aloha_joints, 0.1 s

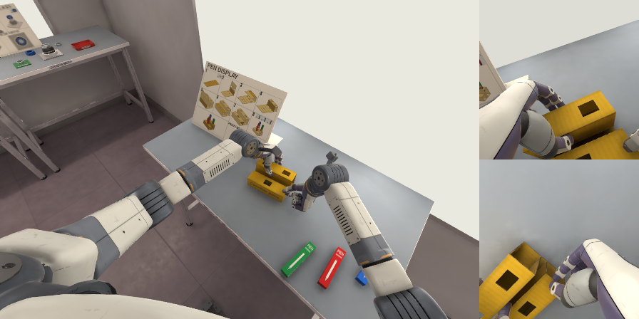R joints 30 9 -35 77 34 -82 133, 577 -18 893, 21 79 -57, -7 -57 -82, 0, tips 16 39 123, 17 51 125, 7 45 63, -10 43 56, -22 42 51. L joints 42 15 -45 64 45 -49 17, 663 45 912, -8 -30 -95, -96 29 -1, 40, tips 14 -19 124, 23 -74 126, 5 -74 125, -10 -43 56, -22 -42 51. Torso joints 849. Camera 123 22 1558, 63 19 -75, 29 -96 0
[0.729, 0.260, -0.787, 1.120, 0.788, -0.849, 0.290, 0.42, 0.014, -0.019, 0.124, 0.023, -0.074, 0.126, 0.005, -0.074, 0.125, -0.010, -0.043, 0.056, -0.022, -0.042, 0.051, 0.518, 0.160, -0.605, 1.349, 0.594, -1.437, 2.317, 0.00, 0.016, 0.039, 0.123, 0.017, 0.051, 0.125, 0.007, 0.045, 0.063, -0.010, 0.043, 0.056, -0.022, 0.042, 0.051, 0.849]

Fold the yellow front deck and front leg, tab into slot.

[0.732, 0.255, -0.790, 1.113, 0.794, -0.854, 0.286, 0.27, 0.017, -0.038, 0.120, 0.023, -0.063, 0.123, 0.005, -0.062, 0.122, -0.010, -0.044, 0.056, -0.022, -0.042, 0.050, 0.524, 0.153, -0.608, 1.336, 0.587, -1.438, 2.321, 0.00, 0.022, 0.055, 0.117, 0.020, 0.035, 0.116, 0.007, 0.045, 0.063, -0.011, 0.043, 0.056, -0.021, 0.041, 0.051, 0.848]
